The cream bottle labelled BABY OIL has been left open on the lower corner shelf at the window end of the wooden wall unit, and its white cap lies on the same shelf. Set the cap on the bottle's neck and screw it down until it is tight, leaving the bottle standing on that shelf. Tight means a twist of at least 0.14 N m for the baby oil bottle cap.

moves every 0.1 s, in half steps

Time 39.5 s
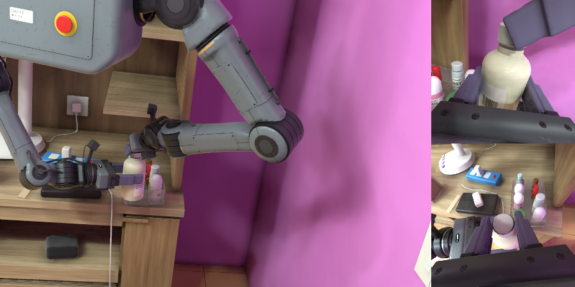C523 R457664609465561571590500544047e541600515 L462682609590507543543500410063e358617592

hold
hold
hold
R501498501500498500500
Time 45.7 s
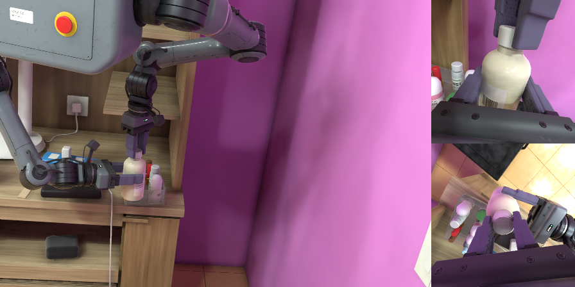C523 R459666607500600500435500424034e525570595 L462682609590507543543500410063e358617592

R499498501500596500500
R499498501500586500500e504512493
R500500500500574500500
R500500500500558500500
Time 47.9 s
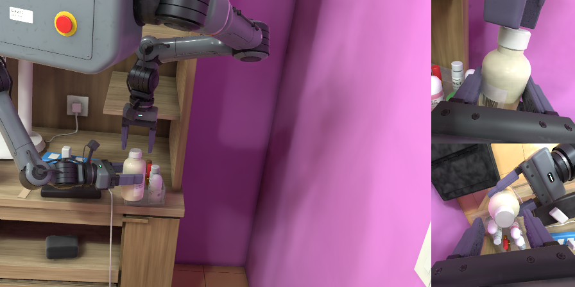C523 R460661608499600501400499500066e528568594 L461682609590507543543500410063e358617592

R549472515519500509500e570474456
R567484521525500512500e594490421
R577492522528500514500
R580494522528500514500 L501494501
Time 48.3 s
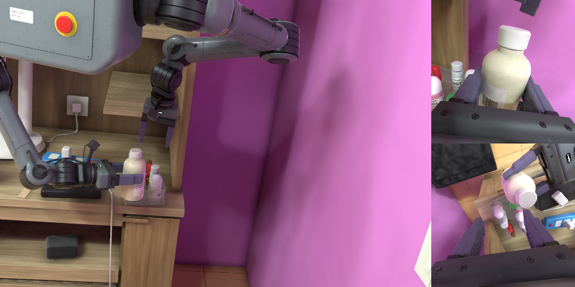C523 R473657612490598518400490499066e547565579 L462682609590507543543500410063e358617592

R577492522528500514500 L502486510
R565494521525500512500 L502470521500502500500
R546496515517500508500 L504452531
R523496510512500505500 L505438542501502499500
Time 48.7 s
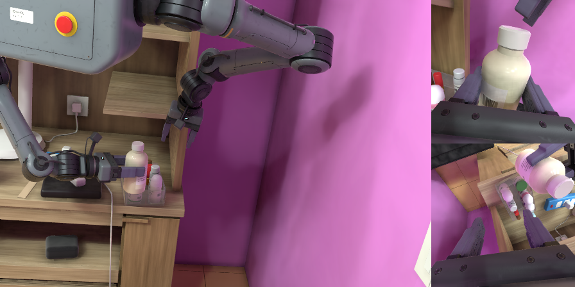C523 R487655616483592534402482497066e560562557 L462676613590508542542499409063e355614599

R509498505 L506426549
L509420552501502499500
L511418553
L509418552500504500500e481446559
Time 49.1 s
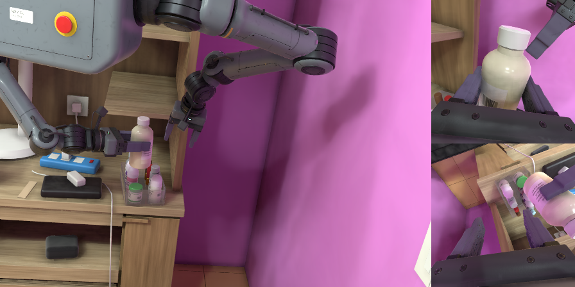C523 R488655617482591536402481497066e561561555 L464659624591507541541500409063e349604611

L509418552e481442556
L509418555501502499500e481446548
L509418552501502499500e481446542
L509422552
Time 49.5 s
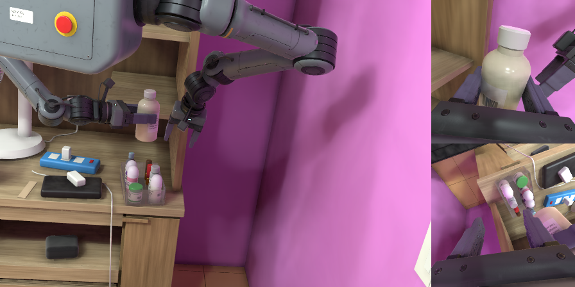C523 R488655617482591536402481497066e561561555 L466641635592507539539500408063e345591622

L510428558500502500500
L511442565
L510458572501502499500
L512476579501502499500
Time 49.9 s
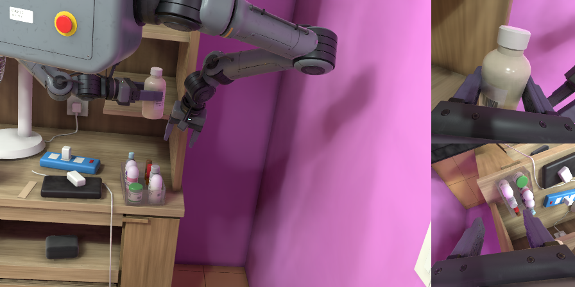C523 R488655617482591536402481497066e561561555 L468629650592507538538500408063e342582629

R500500500 L512490584500502500500e519476520
L514498589500502500500
L515500590
L514502586
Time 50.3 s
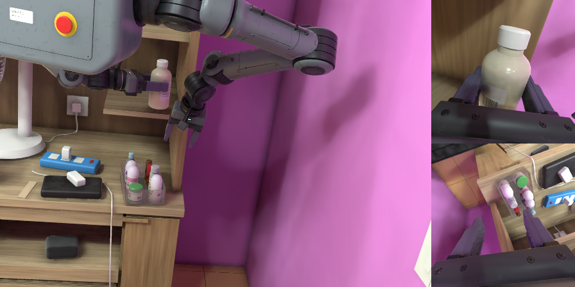C523 R488655617482591536402481497066e561561555 L471628669593507536536500407063e348578632

L510506580500500500500
L510510569
L508510553
L506510535500500500500
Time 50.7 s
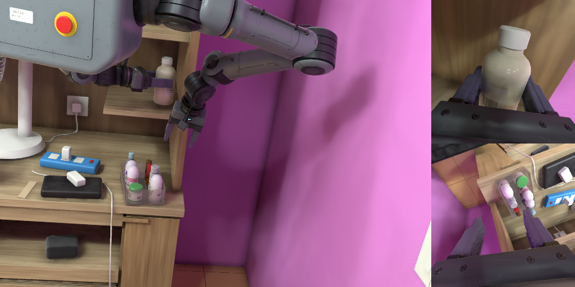C523 R488655617482591536402482497066e561561555 L474630684593507536536500407063e355580633

L502508521
L500504511
hold
hold
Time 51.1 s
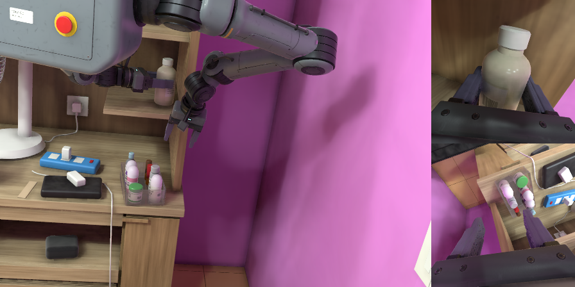C523 R488655616482591536402481497066e561561555 L474631687593507536536500407063e357581632

hold
L500502500
L499504501
L499506501
